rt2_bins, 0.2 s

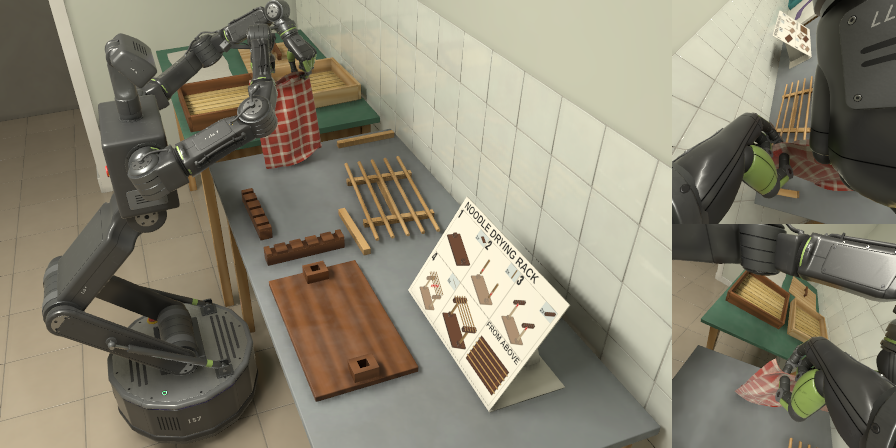R 425 170 316, 0 -1 -100, 20 98 -1, 0, tips 18 41 105, 19 55 107, 7 45 63, -10 43 56, -22 42 51. L 560 165 319, 1 0 -100, -46 89 -1, 0, tips 18 -39 106, 19 -54 108, 7 -45 63, -10 -43 56, -22 -42 51. Base. Camera 61 -1750 1166, 24 77 -59, 95 -32 -3

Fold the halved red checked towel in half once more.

0 128 114 114 128 128 128 254 128 128 128 128 128 128 128 128 128 128 128 128 128 128 128 128 115 114 128 128 128 255 128 128 128 128 128 128 128 128 128 128 128 128 128 128 128 128 128 128
